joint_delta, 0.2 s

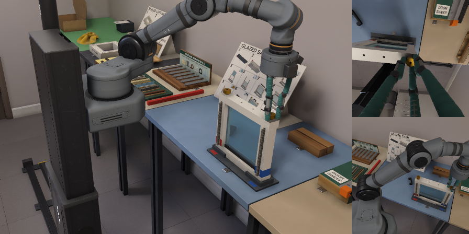R joints -30 86 48 54 -28 94 47, 464 -309 260, 0 1 -100, 76 -65 0, 26. Torso joints 875. Base. Camera -296 -1056 769, 44 77 -45, 87 -49 1

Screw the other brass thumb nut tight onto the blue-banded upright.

R498503515471488523770496 B500500500
